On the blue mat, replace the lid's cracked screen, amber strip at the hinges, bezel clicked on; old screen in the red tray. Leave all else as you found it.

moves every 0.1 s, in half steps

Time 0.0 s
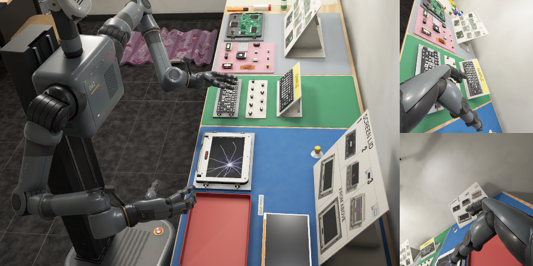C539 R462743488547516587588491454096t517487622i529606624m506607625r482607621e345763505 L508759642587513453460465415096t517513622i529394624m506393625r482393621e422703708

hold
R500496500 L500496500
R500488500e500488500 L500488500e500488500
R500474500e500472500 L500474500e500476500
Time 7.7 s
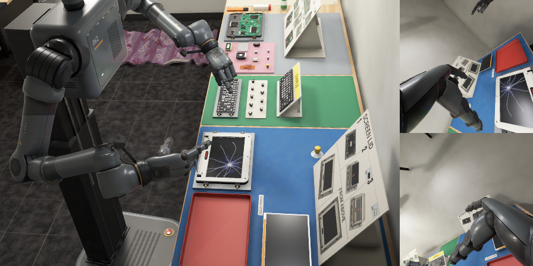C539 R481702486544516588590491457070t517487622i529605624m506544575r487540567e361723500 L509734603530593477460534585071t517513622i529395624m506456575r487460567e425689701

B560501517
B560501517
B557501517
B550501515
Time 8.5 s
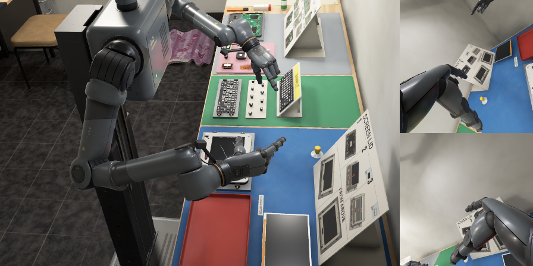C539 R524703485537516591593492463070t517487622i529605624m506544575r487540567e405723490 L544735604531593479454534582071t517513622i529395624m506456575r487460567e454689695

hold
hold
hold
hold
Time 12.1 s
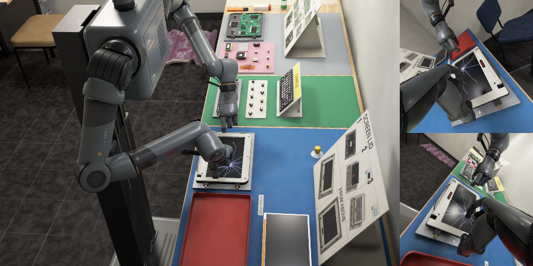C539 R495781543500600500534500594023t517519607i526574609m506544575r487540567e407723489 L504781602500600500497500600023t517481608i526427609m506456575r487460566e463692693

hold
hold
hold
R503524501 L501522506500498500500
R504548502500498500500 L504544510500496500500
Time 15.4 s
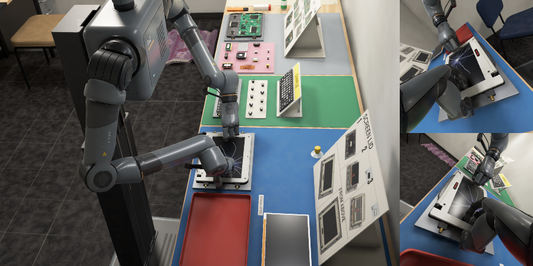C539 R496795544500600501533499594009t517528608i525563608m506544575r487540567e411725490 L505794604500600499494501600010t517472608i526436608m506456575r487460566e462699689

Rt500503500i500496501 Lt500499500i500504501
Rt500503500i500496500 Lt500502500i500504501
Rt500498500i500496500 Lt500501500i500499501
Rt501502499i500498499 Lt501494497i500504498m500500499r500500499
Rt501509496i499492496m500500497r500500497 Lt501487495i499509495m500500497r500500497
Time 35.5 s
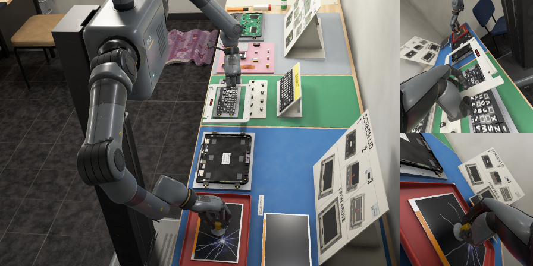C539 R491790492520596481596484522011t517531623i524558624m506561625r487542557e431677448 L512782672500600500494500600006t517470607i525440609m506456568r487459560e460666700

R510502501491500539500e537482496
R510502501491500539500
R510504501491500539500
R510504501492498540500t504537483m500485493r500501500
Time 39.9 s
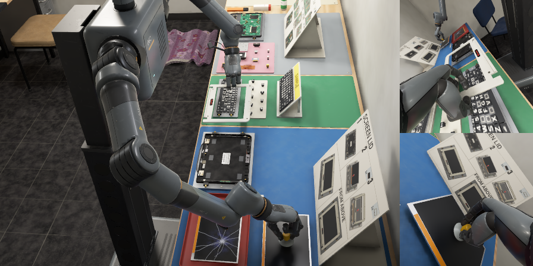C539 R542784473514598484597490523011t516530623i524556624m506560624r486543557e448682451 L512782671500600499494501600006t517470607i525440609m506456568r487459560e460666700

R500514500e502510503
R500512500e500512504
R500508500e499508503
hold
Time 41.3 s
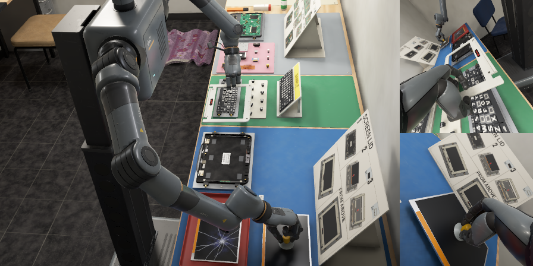C539 R542787473514598484597490523011t516530623i524557624m506560624r486543557e449685452 L512782672500600499494501600006t517470607i525440609m506456568r487459560e460666700

R498490501
R502482499
R502472499
R498464501t506531486i499488495m500486494r500500499
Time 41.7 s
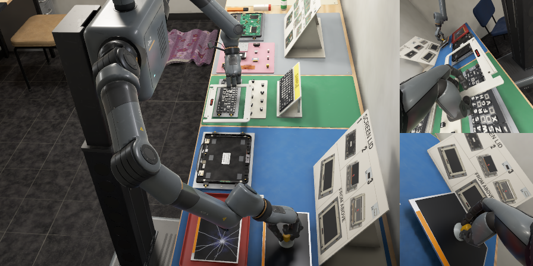C539 R542784473514598484597490523011t516530623i524557624m506560624r486543557e449681451 L512782671500600499494501600006t517470607i525440609m506456568r487459560e460666700

R498462501t506527489i499491496m500489495
R501474502
Ri499489496m500488495
hold
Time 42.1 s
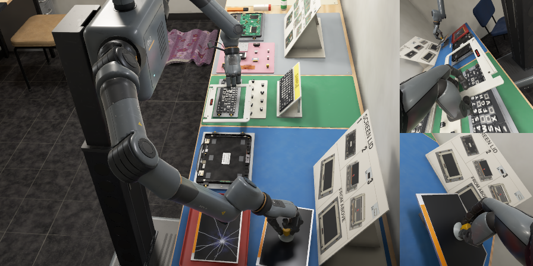C539 R542779473514598484597490523011t519531623i525559624m506560625r486543556e449677450 L512782672500600499494501600006t517470607i525440609m506456568r487459560e460666700

Rt502526490
hold
R492498502
R463498516
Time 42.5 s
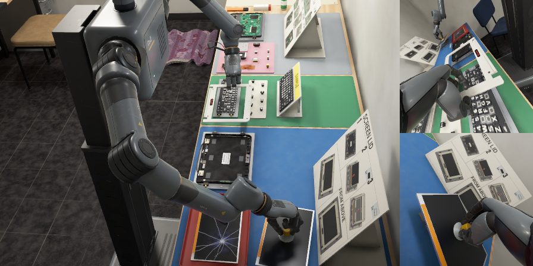C539 R541779473514598484597490523011t519531623i525559624m506560625r486543556e448677450 L512782671500600499494501600006t517470607i525440609m506456568r487459560e460666700

R435498535499498498500
R436498568499496498500t501525490i499487495r500500501e481494495
R452498590t501527489i499486494m500487494
R467500603500496500500t501530487i499484494m500485493
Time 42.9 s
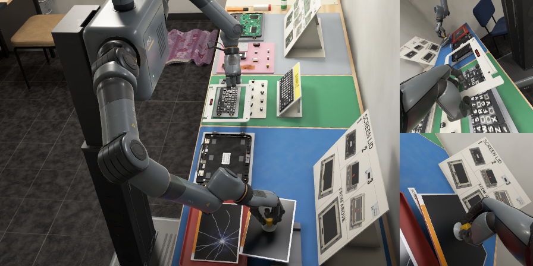C539 R529778486516597483596489525011t518531623i525559624m506560625r486543556e444676449 L512782671500600499494501600006t517470607i525440609m506456568r487459560e460666700

R468502604498496501500t502534485i499483493m500483492
R467500603498496501500t503535483i499482492m500482491e522528512
R464498602500496500500e524532516
R464500602500496500500e527540521
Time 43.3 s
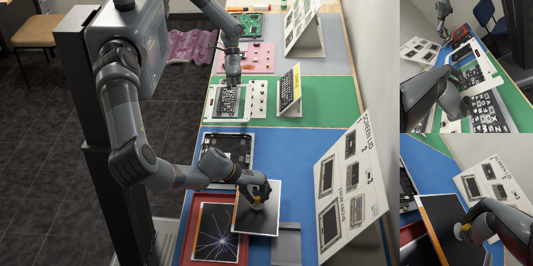C539 R522779508516597483595489528011t517532623i525558624m506561625r486543557e448682451 L512782672500600499494501600006t517470607i525440609m506456568r487459560e460666700

R466500601497496499500e526546524
R467498603497496499500e526552531
R465500604500496500500e526554535
R467500603500496500500e528558542
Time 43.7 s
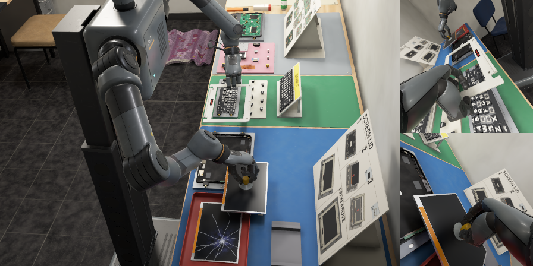C539 R515779531516597482595489530011t517532623i525558624m506561625r486543557e454693457 L512782672500600499494501600006t517470607i525440609m506456568r487459560e460666700

R467500603500496500500e528560549
R467498603500496500500e525560555
R464498602499496498500e523560564
R464500602497496499500e521560569
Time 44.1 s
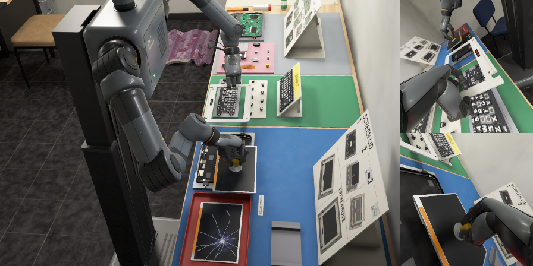C539 R508779553517597482594489533011t517532623i525558624m506561625r486543557e459706469 L512782671500600499494501600006t517470607i525440609m506456568r487459560e460666700

R468500600498496501500e519556573
R470506589500496500500e513546570
R477512573e507536561
R486524542
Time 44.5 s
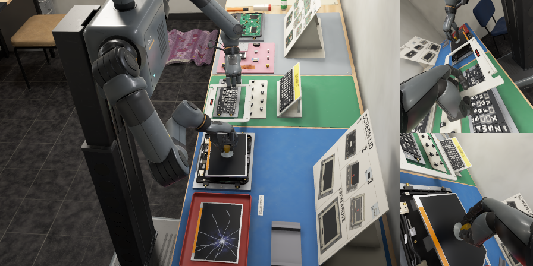C539 R502781572518597482593490535011t517532623i525558624m506561625r486543557e462716484 L512782672500600499494501600006t517470607i525440609m506456568r487459560e460666700

R492532514
R498524501
hold
hold
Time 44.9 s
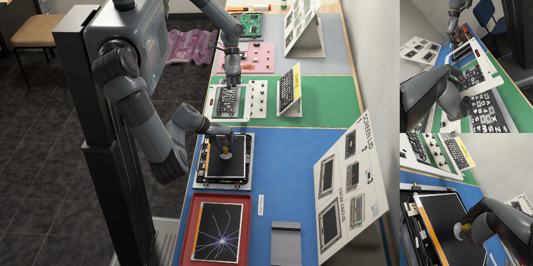C539 R501786574518597482593490535011t517532623i525558624m506561625r486543557e461719487 L512782671500600499494501600006t517470607i525440609m506456568r487459560e460666700

hold
hold
hold
hold
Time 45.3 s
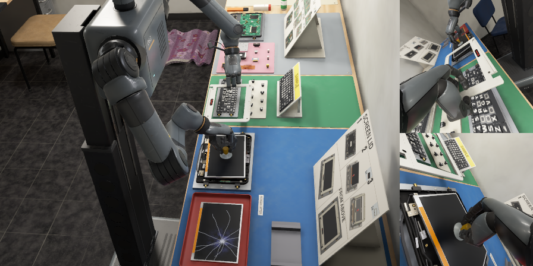C539 R501786574518597482593489535011t517532623i525558624m506561625r486543557e461718487 L512782672500600499494501600006t517470607i525440609m506456568r487459560e460666700

R499500498501506497500
R497502499502510496500t503535484i499483493
R497504502501508497500
R498506501
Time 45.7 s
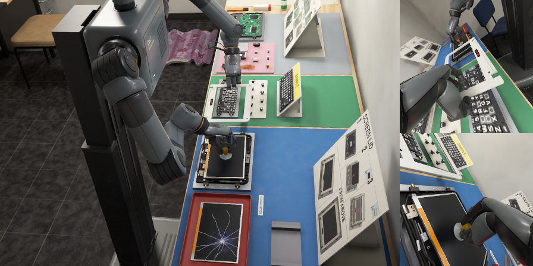C539 R501786574519597482594487530011t516532623i524558624m506561625r486543557e460720488 L512782672500600499494501600006t517470607i525440609m506456568r487459560e460666700

R500506500500500500500
R499506498
R499506498
R499508498
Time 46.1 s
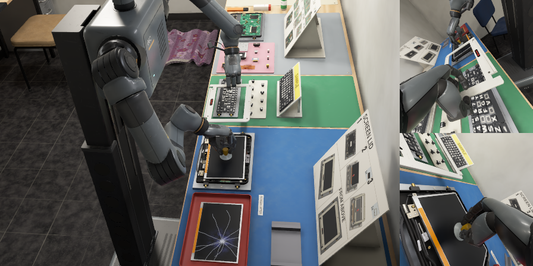C539 R501787574519597482594487531011t516532623i524558624m506561625r486543557e460720488 L512782672500600499494501600006t517470607i525440609m506456568r487459560e460666700

hold
hold
hold
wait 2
R501502497500502500500
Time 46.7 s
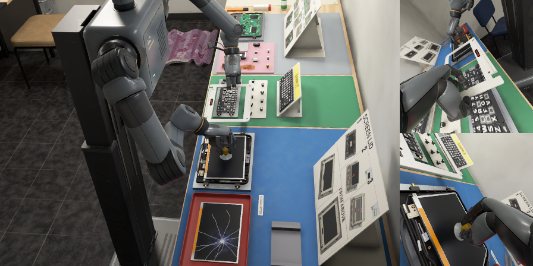C539 R501787575519597482594487531011t516532623i524558624m506561625r486543557e460720488 L512782672500600499494501600006t517470607i525440609m506456568r487459560e460666700

R501496497500506500500
hold
hold
R498502501m500481490
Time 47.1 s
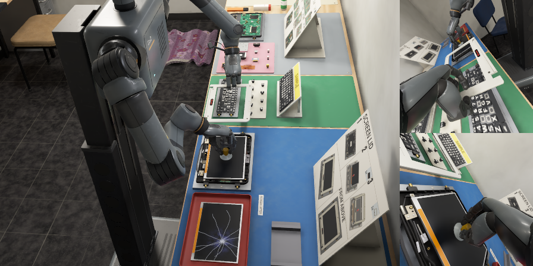C539 R501787574519597482595487528011t516531623i524558624m506561625r486543557e459721489 L512782672500600499494501600006t517470607i525440609m506456568r487459560e460666700

R498506501
R498508501
hold
R500504500498500501500
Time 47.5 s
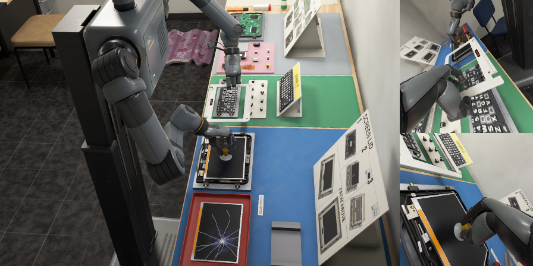C539 R501788574519596482595487528011t516531623i524558624m506561625r486543557e459721489 L512782672500600499494501600006t517470607i525440609m506456568r487459560e460666700

hold
hold
hold
hold
R500500500500502500500e506498501
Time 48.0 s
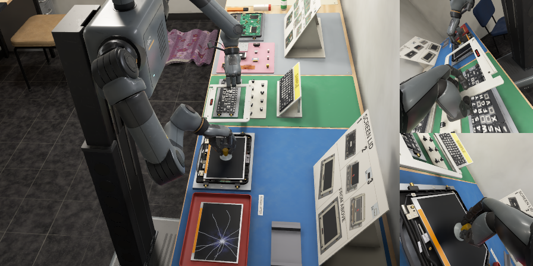C539 R501788574519596481595487528011t516531623i524558624m506561625r486543557e459721490 L512782672500600499494501600006t517470607i525440609m506456568r487459560e460666700

R501496502
R501496502500502500500
hold
R499500498
